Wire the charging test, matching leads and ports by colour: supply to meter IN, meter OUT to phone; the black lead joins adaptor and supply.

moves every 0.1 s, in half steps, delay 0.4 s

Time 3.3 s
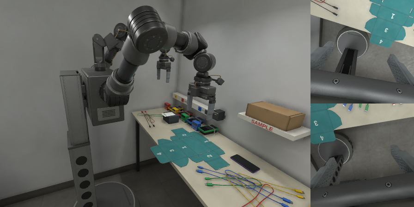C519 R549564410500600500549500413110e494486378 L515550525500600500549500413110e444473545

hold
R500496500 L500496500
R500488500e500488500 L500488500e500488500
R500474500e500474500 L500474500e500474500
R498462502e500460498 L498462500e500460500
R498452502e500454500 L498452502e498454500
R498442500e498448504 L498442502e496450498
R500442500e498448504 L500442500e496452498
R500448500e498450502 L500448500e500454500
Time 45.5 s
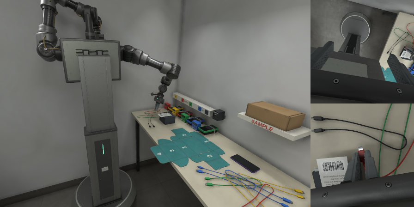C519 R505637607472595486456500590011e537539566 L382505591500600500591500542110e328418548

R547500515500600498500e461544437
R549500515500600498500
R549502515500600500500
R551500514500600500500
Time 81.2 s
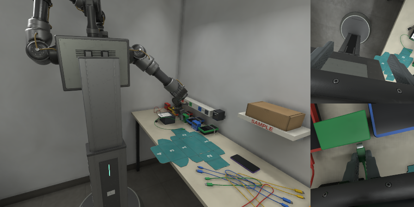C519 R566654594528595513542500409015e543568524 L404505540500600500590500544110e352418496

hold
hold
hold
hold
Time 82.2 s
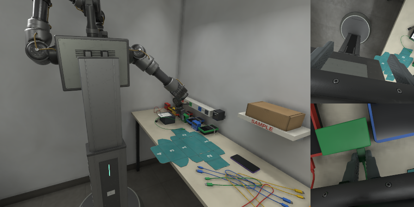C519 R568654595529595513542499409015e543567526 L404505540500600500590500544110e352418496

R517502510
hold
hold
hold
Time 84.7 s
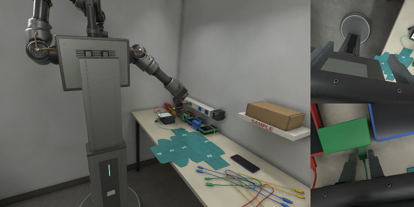C519 R567652595528595513542500409024e544567525 L404505540500600500590500544110e352418495

R459396413486428515500e572338448
R464408426487434513500e551358459
R472432445489450509500e531392477
R481460468491470505500e517434490
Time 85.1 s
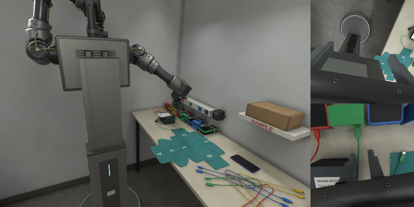C519 R558636585522596516560500420021e550558514 L404505540500600500590500544110e352418495

R492482485496486502500e508464499
hold
hold
hold
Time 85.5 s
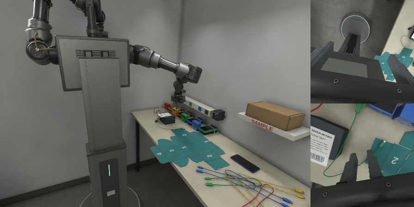C519 R552619571508599515588500452021e561532505 L404505540500600500590500544110e352418495

hold
R500498500
R502496502
R508494503502500498500e502490500
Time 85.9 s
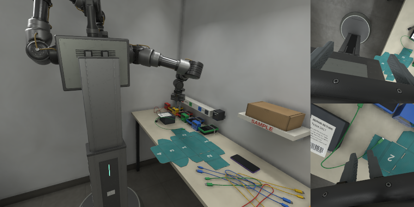C519 R551617569507599513591500458021e562527505 L404505540500600500590500544110e352418496

R512490503502502496500e506476503
R515486506502504496500e508470505
R515482510504504496500e507464507
R517478512505502494500e507462509
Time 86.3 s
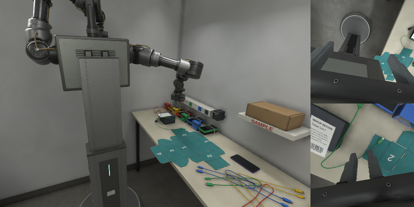C519 R551617569507599513591500458021e562527505 L404505540500600500590500544110e352418496

R519476514507502495500e507452511
R518474516507504495500e506450515
R518472518507504495500e506446519
R513472524507502495500e507442527
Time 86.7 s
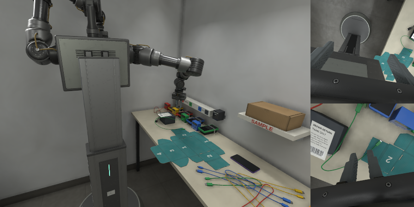C519 R554614570509598515590499456021e563522506 L404505540500600500590500544110e352418495

R509472525509500495500e505440529
R505472529508500497500e502436536
R499476530508500499500e500438540
R490480533508500499500e497438546
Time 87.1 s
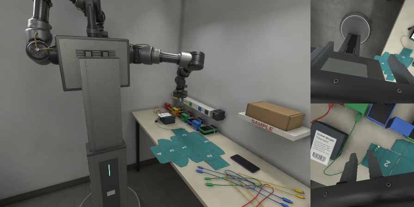C519 R557609573513597519589497454021e565512508 L404505540500600500590500544110e352418495

R482486532508498501500e494444554
R476492534508498503500e491448559
R476498532508500503500e491460561
R481512528506502501500e488470571
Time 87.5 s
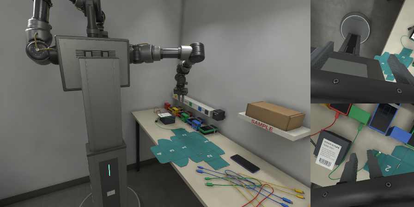C519 R559604579515596524588498453021e565500515 L404505540500600500590500544110e352418495

R487524525504504496500e487482577
R492538519503506494500e485496585
R491544513504510496500e485508579
R490552503504512496500e486520573
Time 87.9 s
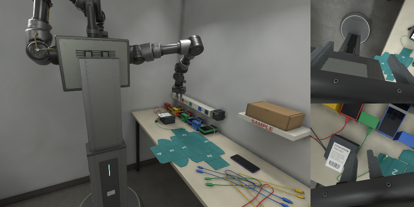C519 R555602585514595529589501454021e563490527 L404505540500600500590500544110e352418495

R489556493504514498500e487526567
R488560481502514498500e485536565
R489562471502516500500e486546555
R492564463502516500500e489550543
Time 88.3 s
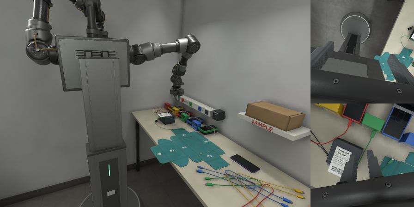C519 R552609589517594530587500450021e560489542 L404505540500600500590500544110e352418495

R497562455502518500500e490554535
R500558446502520498500e493558523
R503554440502522498500e496556518
R505548438502522498500
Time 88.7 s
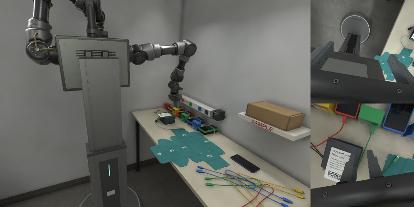C519 R550621586521593530581500442021e558495555 L404505540500600500590500544110e352418495

R507544434500520498500
R507538436502520498500
R509532437500518498500
R509526441500518498500
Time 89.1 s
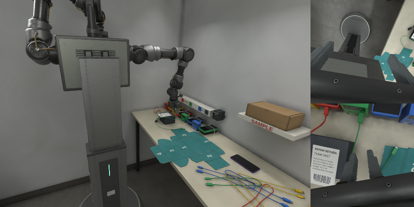C519 R550632576525593528573501431021e556506560 L404505540500600500590500544110e352418496

R510522447500514498500
R507516455500512498500
R506512460500510498500e504520486
R505508470500508498500
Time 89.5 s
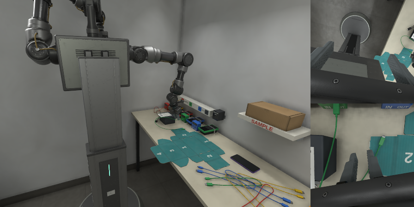C519 R552640564530592525563501422021e556515560 L404505540500600500590500544110e352418496

R504506478500506498500
R501502492
hold
hold
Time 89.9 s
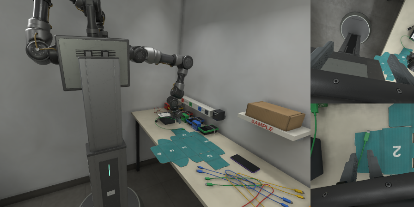C519 R553644555533592522555500417021e556521559 L404505540500600500590500544110e352418496

hold
hold
R504502504500502500500
R509504511
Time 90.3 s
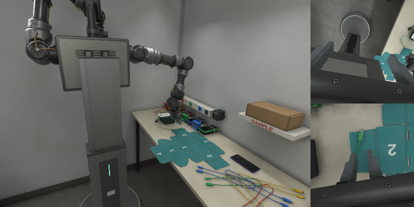C519 R554645552534591522553500415021e556522557 L404505540500600500590500544110e352418495

R516506522500506498500
R521508528500506498500
R517508526500506500500
R514506522500504500500e503498494
R508506515500504500500e505500489
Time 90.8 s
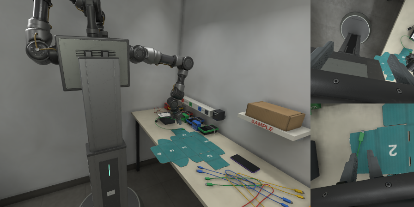C519 R555645553534591521552500415021e556522558 L404505540500600500590500544110e352418495

R509506511500504500500e508502481
R508504515500504500500e511500475
R516504522500506498500e511504469
R521508530502508498500e512510463
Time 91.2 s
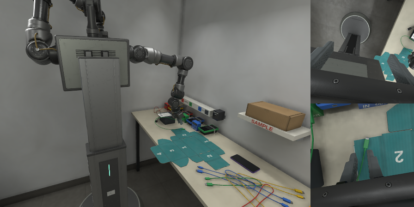C519 R558647558536591520549500413021e556522558 L404505540500600500590500544110e352418495

R519512532502510500500e516514447
R519508526500514502500e518518432
R517500512500516504500e515514435
R510496499500516504500e510512449
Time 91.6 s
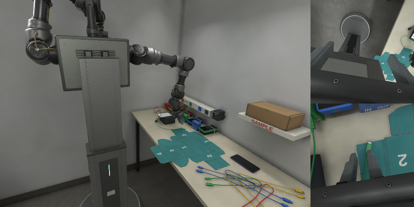C519 R560648561537591519547499412021e558522553 L404505540500600500590500544110e352418495

R496500498499514506500e508538406
R496498496499516506500e500572339
R506492479497522508500e486582333
R509488469497528510500e480560389
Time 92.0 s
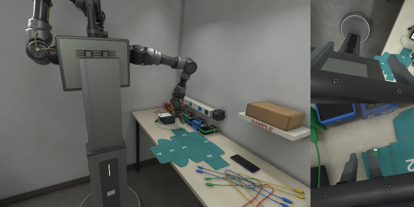C519 R564649565537591515539500408021e561525542 L404505540500600500590500544110e352418495

R505490472499526510500e484534442
R500496484499518508500e489520469
R499498494500510504500e494512483
hold
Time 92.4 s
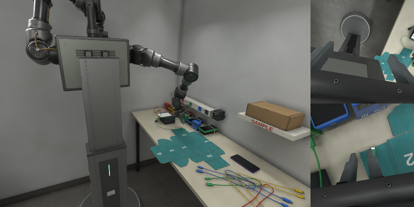C519 R565649563535593510527500404021e561536518 L404505540500600500590500544110e352418496

R498500500500502500500
hold
hold
R498510498
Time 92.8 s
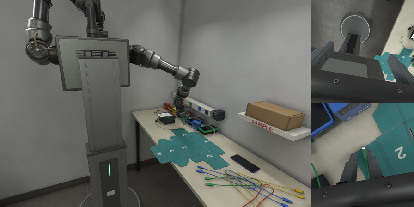C519 R566647559531595504514500401021e559540509 L404505540500600500590500544110e352418495

R498524498500502500500e487528491
R496542496500504500500e474552481
R496550496500504500500e466564478
R496548496e470556483
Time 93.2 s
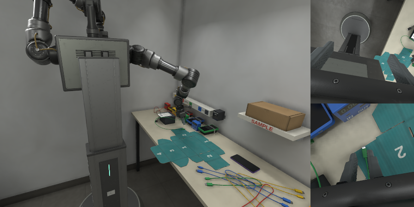C519 R565647559531595504514500401021e559541509 L404505540500600500590500544110e352418495

R498536498e475542487
R498524498e481530490
R498514500e485522490
hold
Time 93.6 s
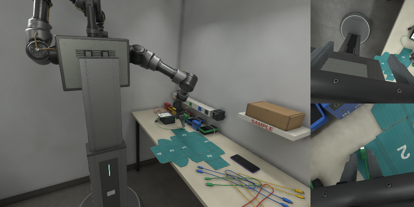C519 R565654558531595503512500401021e554549506 L404505540500600500590500544110e352418496

R500502500
hold
R500502500500502500479
hold
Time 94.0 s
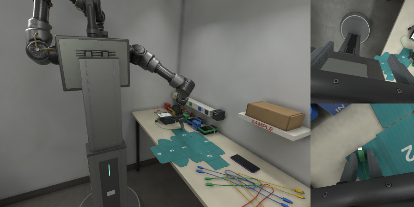C519 R565660558531595503511500401021e550556504 L404505540500600500590500544110e352418495

R500502500500500500500
hold
hold
hold
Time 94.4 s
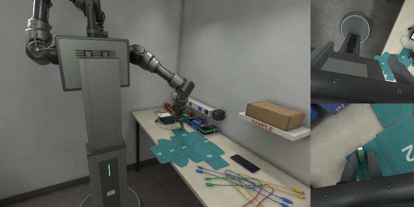C519 R564660558531595503511500401018e550556503 L404505540500600500590500544110e352418495

R500484496e497500488
R503466492500498500500e493498469
R513446473500490500500e489492438
R524440448500480500500e478488409
R539450418500468500500e461488383
